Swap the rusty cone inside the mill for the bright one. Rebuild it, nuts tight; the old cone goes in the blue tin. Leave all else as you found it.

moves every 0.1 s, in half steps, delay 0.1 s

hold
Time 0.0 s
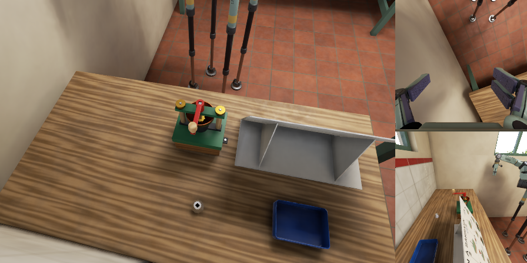C563 R385613493500600500580500440120e432580565

Re494510500
Re486524499
hold
hold
hold
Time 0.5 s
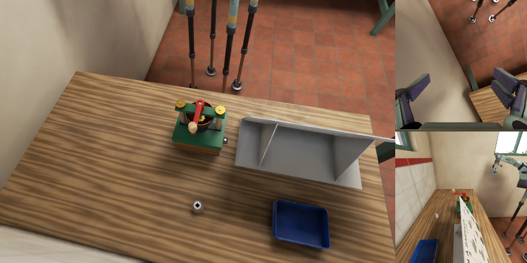C563 R385613493500600500580500440120e430583565

B501501502
B507505508
B517511517
B527518528
B535525537
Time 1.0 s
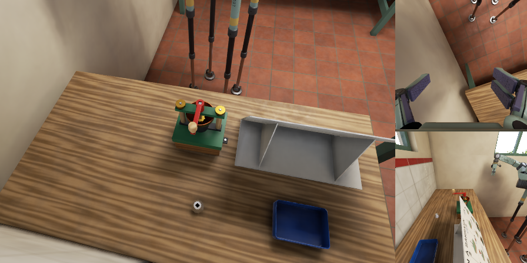C563 R388613479500600500583500444120e429583553

B542530545
B546533550
B549536554
B552538556
B552538556
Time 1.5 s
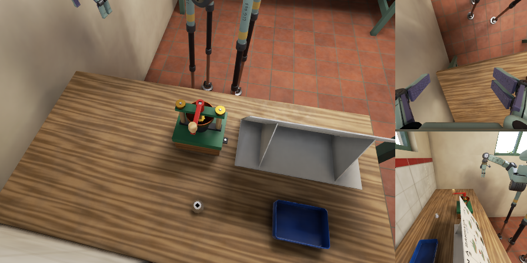C563 R406613421500600500592500461120e432583502

B550537554
B544533549
B539529544
B532523536
B525517527
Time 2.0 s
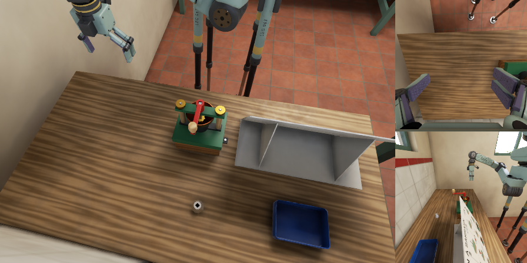C563 R433613372500600500598500478120e444583457

B515510516
B507504507
hold
hold
hold
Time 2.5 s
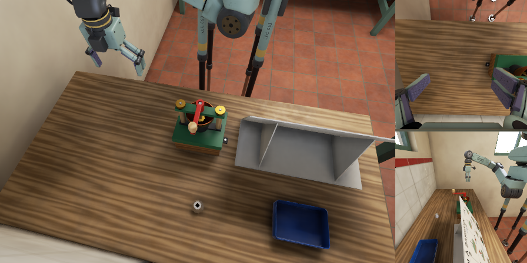C563 R438613365500600500598500481120e447583449

hold
E498500
E482504
E454510
E420516
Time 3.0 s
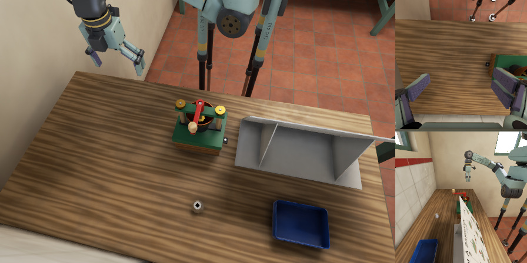C563 R438613365500600500598500481120e447583449

E391522
E376525
E378525
E397521
E430514
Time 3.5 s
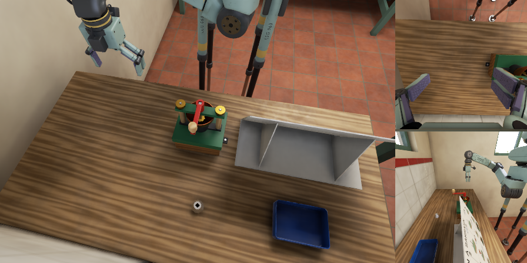C563 R438613365500600500598500481120e447583449

hold
hold
hold
hold
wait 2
R502498499500500500460
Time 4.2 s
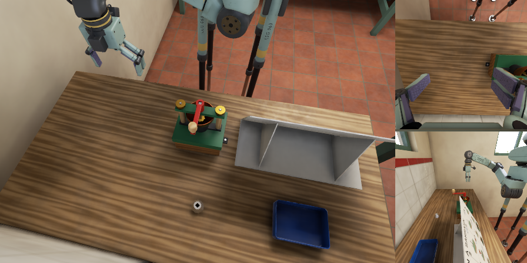C563 R438613365500600500598500481120e447583449

R509492496500500500460
R522484491500500500460
R548482480500502500460
R571482468500502500460e504472474
R588484461500500500460e499478461
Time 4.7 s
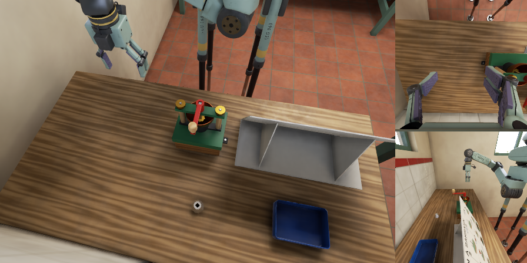C563 R448610361500600500598500480087e447579446

R594488461500500500460e494490450
R594492461500502500461e492494445
R593494459e494494438
R597498457e492502428
R596500460499502498500
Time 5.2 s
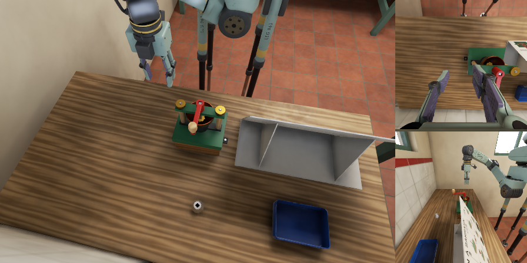C563 R474607349499600500598501479041e446577429

R592504462
R585506465e506494430
R570512471e500512433
R551516477e502510452
R529516486499502498500
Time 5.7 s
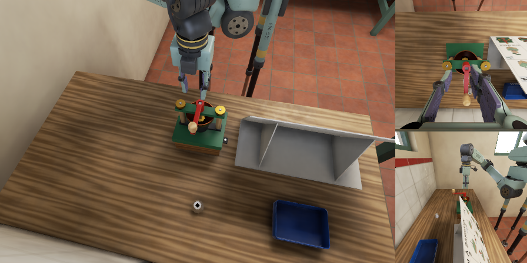C563 R495610341499600500598501479039e447576412

R511514495
R502510499
hold
hold
hold
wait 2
